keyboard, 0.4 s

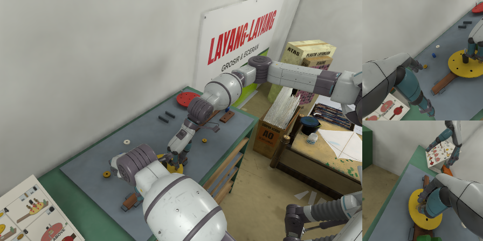R 38 764 661, -3 100 -3, -74 -4 -67, 4, tips 22 44 153, 33 69 155, 9 69 154. L -134 676 481, 1 100 0, 65 0 -76, 119, tips 21 14 152, 34 -129 154, 9 -130 155. Base. Camera 1677, 4 63 78, 100 -7 0

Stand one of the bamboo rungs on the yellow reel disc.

R> f5 x4
